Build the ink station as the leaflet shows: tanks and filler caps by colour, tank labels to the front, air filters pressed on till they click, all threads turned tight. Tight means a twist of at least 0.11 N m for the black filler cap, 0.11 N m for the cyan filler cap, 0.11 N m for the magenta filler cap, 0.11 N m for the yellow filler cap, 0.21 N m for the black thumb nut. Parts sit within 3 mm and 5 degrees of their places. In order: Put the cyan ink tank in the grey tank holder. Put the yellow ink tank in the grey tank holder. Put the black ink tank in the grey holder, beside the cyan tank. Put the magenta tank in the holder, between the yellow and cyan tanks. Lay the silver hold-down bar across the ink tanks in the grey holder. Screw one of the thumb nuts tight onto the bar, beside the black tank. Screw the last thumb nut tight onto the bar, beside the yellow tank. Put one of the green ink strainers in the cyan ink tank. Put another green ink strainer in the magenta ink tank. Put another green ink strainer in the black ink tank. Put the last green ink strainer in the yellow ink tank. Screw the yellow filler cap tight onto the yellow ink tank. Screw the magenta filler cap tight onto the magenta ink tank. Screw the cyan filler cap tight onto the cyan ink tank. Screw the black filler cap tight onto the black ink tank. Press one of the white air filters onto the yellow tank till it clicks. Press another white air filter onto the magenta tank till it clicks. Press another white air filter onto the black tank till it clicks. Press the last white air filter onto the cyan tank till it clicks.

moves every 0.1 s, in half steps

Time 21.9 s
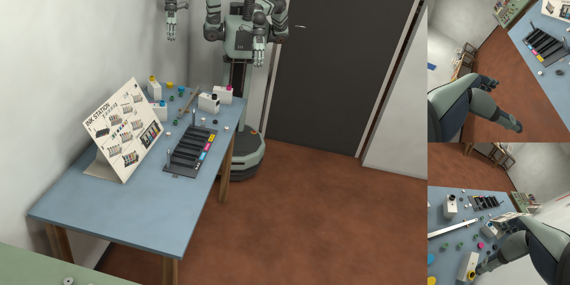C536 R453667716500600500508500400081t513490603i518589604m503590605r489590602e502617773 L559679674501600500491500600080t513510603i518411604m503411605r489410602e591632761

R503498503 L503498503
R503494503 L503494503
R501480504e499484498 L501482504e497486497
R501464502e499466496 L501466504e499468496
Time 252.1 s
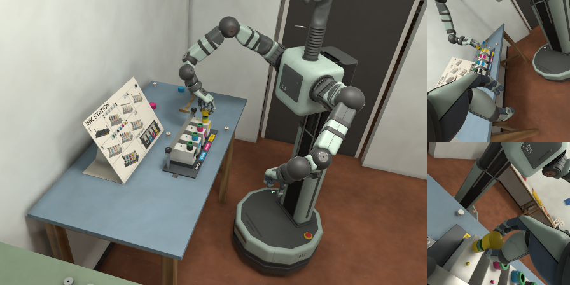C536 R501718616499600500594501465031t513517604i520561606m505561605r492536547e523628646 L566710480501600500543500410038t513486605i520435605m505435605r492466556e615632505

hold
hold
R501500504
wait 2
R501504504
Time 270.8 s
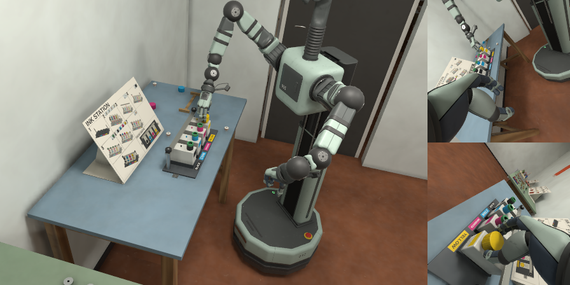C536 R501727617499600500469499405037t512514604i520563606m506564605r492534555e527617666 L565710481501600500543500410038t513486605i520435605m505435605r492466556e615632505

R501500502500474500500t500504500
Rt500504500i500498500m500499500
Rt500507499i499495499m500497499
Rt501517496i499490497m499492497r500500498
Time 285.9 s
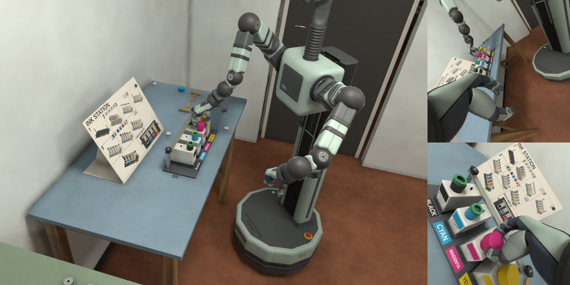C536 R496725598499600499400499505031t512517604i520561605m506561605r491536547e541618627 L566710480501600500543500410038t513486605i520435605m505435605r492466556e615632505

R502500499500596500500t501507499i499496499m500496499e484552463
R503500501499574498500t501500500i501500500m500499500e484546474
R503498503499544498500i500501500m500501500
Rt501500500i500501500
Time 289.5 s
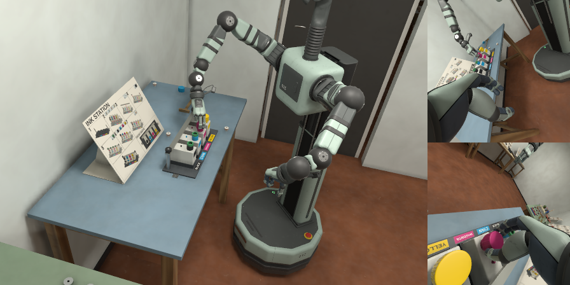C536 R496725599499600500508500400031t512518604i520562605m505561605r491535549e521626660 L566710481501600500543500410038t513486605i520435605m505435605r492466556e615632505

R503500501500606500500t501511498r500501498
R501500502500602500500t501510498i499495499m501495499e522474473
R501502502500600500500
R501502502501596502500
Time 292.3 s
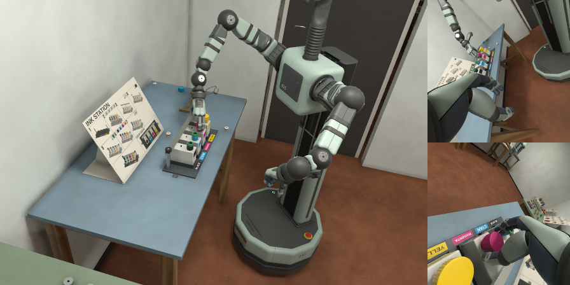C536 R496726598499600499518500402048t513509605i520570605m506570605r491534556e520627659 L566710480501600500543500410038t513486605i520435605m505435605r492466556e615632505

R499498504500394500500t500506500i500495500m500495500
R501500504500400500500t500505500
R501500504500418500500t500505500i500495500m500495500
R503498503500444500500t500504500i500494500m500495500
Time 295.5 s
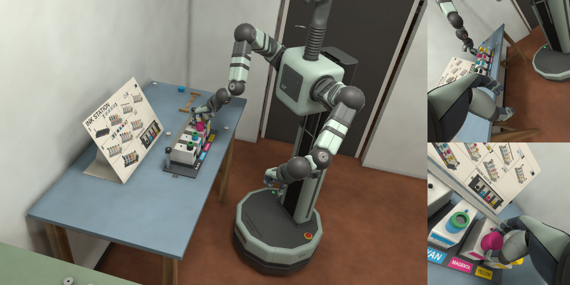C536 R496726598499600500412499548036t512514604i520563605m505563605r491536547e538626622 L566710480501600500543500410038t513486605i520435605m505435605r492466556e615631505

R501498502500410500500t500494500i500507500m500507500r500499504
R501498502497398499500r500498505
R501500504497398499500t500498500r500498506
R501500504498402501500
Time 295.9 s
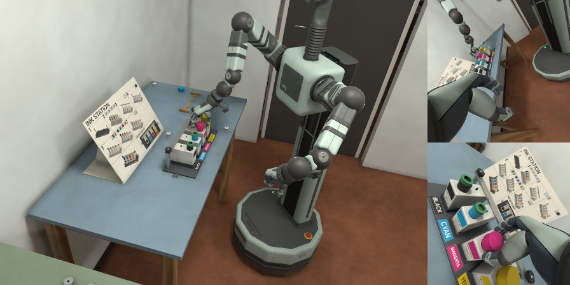C536 R496726598499600500403499477048t512509604i520569605m505570605r491534552e534618637 L566710480501600500543500410038t513486605i520435605m505435605r492466556e615631505

R501498502498404501500r500500503
R501498502500406500500
R501498502500404500500
R501498502497398499500r500500501
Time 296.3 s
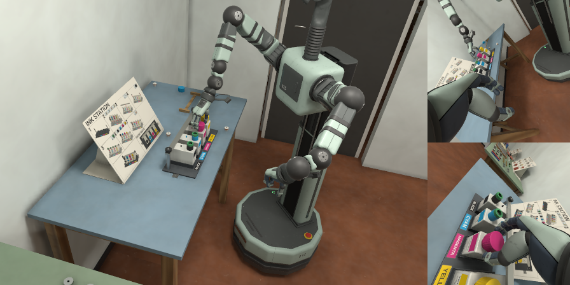C536 R496726598499600500443500418048t512509604i520570605m505570605r491534555e526620656 L566710480501600500543500410038t513486605i520435605m505435605r492466556e615632505

R501498502497396499500
R499498503500394500500
R499500503500394500500
R501500502499392498500
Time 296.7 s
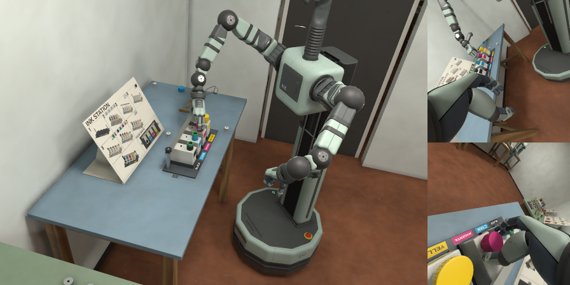C536 R496726598499600500519500402048t512509604i520570605m505570605r491534555e520627659 L566710480501600500543500410038t513486605i520435605m505435605r492466556e615632505

R501500504500392500500
R501498504500394500500t500502500i499498500m500498500
R501498504500394500500t500505500i499495500m500495500
R503500503500400500500m500495500
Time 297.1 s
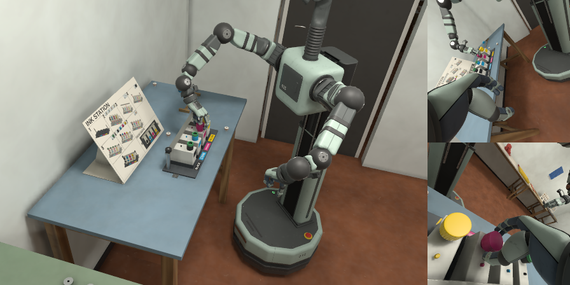C536 R495726598498600499585501447045t512511604i520568605m505568605r491534555e517638648 L566710480501600500543500410038t513486605i520435605m505435605r492466556e615632505

R503500503500420500500t500505500i500495500m500495500
R503498503500444500500t500504500i500495500m500495500
R502498506500472500500t500504500i500495500m500495500
Rt500504500
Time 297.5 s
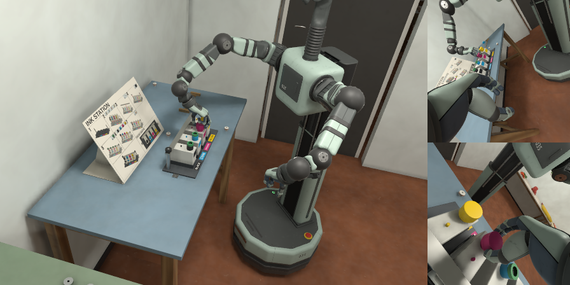C536 R496726598499600499599501489035t512515605i520562605m505562606r491534555e517645640 L566711480501600500543500410038t513486605i520435605m505435605r492466556e615631505

R501498504500500500500t501506499m500498499
Rt501516496i500493498m500493497r500500498
R503500501500506500500t502525493i499488497m500489496
R503500503500524500500t502525493m500488496r500500497
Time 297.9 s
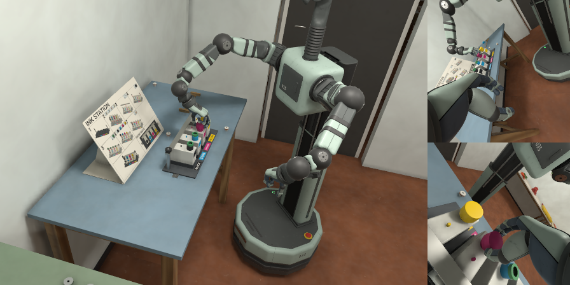C536 R496726598499600499599501489032t513517604i520562605m505561605r491534555e517645640 L566710480501600500543500410038t513486605i520435605m505435605r492466556e615631505

R503500503500548500500t502525493i498487497m500487496
R501500504500576500500t503524493r500500498
R502500506500598500500t503523494i498488498m499489497r500500498e501452561
R501500504500606500500t503520495i499490498m499490497r500500498
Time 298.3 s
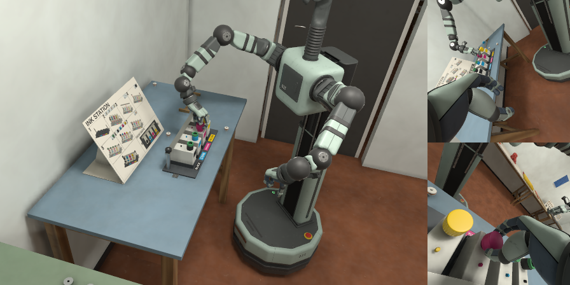C536 R496726598499600500579501438031t512517604i520561605m505560605r491534552e517637650 L566710480501600500543500410038t513486605i520435605m505435605r492466556e615632505

R501500504499606498500t503518496i499491499m500491498r500500498
R501500504499606498500t503515496i499492498m500493498r500501498
R503500503500606500500t502513497i499493498m500494498r500501498
R503500501500606500500t502511498i499494499m500494499r500501498
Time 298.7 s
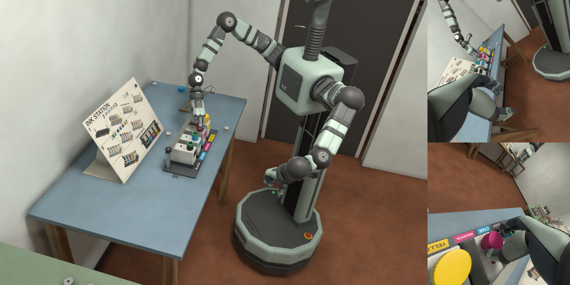C536 R496726598500600500509500400031t512517604i520561605m505561605r491535549e521626660 L566710480501600500543500410038t513486605i520435605m505435605r492466556e615632505

R503500501500606500500r500501498
R503500503500602500500t503516497i499492499m500493498
R503500503501600502500m500492497r500501499e523476447
R503502501501596502500t503515497
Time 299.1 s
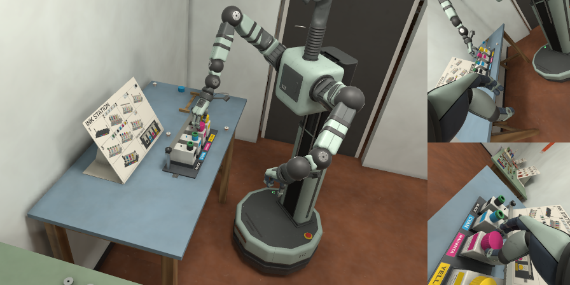C536 R496726599499600499436499423031t512517604i520561606m505561605r491536547e526620656 L566710480501600500543500410038t513486605i520435605m505435605r492466556e615632505

R502502499500594500500t502513497i499493498m500493498
R503500501502596499500m500494498
R501500502502600499500t504512498
R501500502500590500500t506513498m500493498
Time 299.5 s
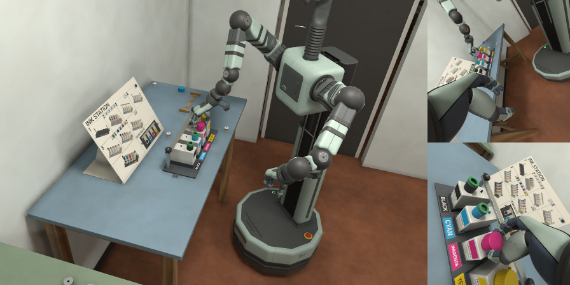C536 R496726598500600499401499485031t509517604i521560605m506561605r491536547e534619635 L566711480501600500543500410038t513486605i520435605m505435605r492466556e615632505

R501500504500570500500t508515497i498493499m499492498
R503500501500544500500t510516497i498492499m499492498
R503500501500520500500t512515497m499493498
Rt512513498m500496499
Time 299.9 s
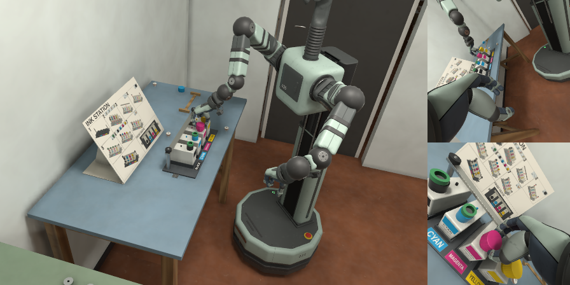C536 R496726599499600499402499520029t507519604i520561605m505558605r491536547e537622628 L566710481501600500543500410038t513486605i520435605m505435605r492466556e615631505

Rt511510498i498494498m500498499
Rt509507499i499495499m500499500
Rt504503500i499498500m500499500
R501496496t500501500i500500501m500499500
Rt500499500m500500499
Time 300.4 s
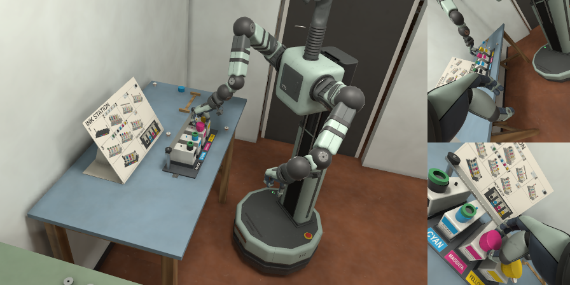C536 R496726599499600499402499520030t507518604i520562606m505559605r491536547e537622627 L566710480501600500543500410038t513486605i520435605m505435605r492466556e615632505

Ri500501500
Rt502499500m500501500
R504498499t502499500i500502499m500502500
Rt503495500i500505499m500506500r500500501
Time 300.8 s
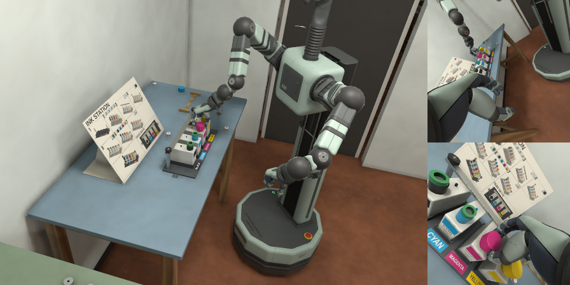C536 R496725598499600499402499521033t507516604i520563606m505560605r491536547e537622627 L566710480501600500543500410038t513486605i520435605m505435605r492466556e615632505

Rt504491500i500507500m500511500r500499504
Rt504493500m501511500
Rt503497500i500503500m500505500r500499504
R501498504r500499504
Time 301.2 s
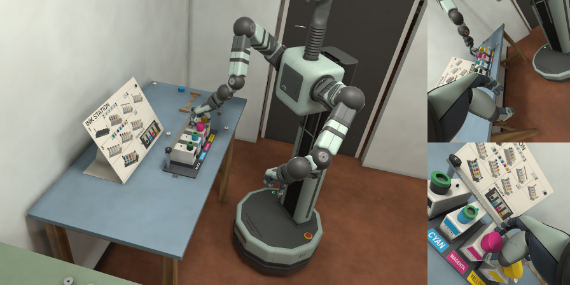C536 R496725598499600499402499520049t511509604i520570606m505571605r491535551e537622627 L566710480501600500543500410038t513486605i520435605m505435605r492466556e615631505

R500490506r500499504
R498478513500498500500t501498501i500502500m500501501
R496460529500496500500
R491448550500494500500i500502500r500500501
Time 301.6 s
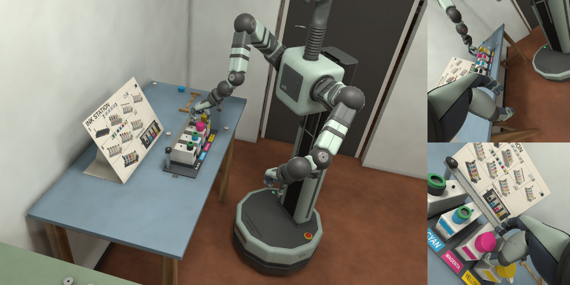C536 R495720601499600499402499519051t512507605i520571605m505572605r491534555e538618632 L566711480501600500543500410038t513486605i520435605m505435605r492466556e615631505

R484450574500490500500t500499500
R480460590500488500500
R477478600500488500500
R476492604500486500500
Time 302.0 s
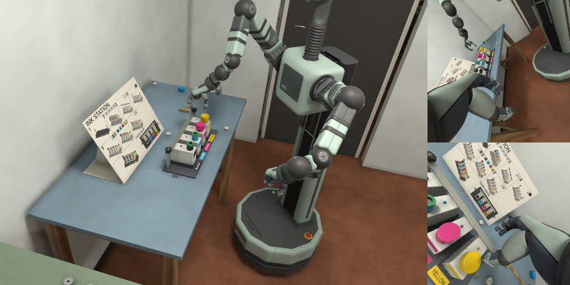C536 R492712616499600499401499512053t512507605i520572605m505572606r491534555e537609651 L566710480501600500543500410038t513486605i520435605m505435605r492466556e615631505

R476498604500486500500e482498615
R476500604500486500500
R477500606500486500500
R478498608500486500500
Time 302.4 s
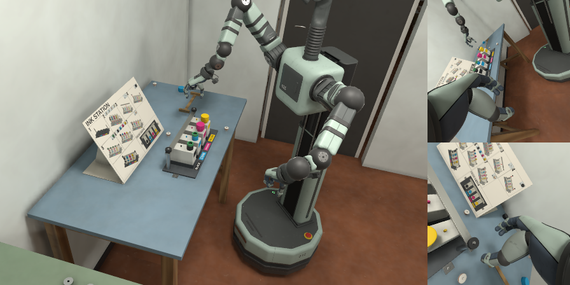C536 R485712642499600499400499500053t512506605i520572605m505572606r491534555e535610677 L566710480501600500543500410038t513486605i520435605m505435605r492466556e615632505

R478500608500486500500
R477500606500486500500
R476500604500486500500
R478500604500484500500e539526577
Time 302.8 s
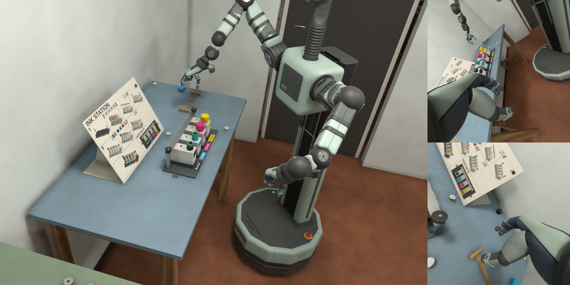C536 R480713666500600499401500489053t512506605i520572605m505572606r491534555e543616704 L566710481501600500543500410038t513486605i520435605m505435605r492466556e615632505

R478502602502484499500e532498529
R476500604503486501500e517482494
R476498604501486502500e507488491
R476500604500486500500e493500494
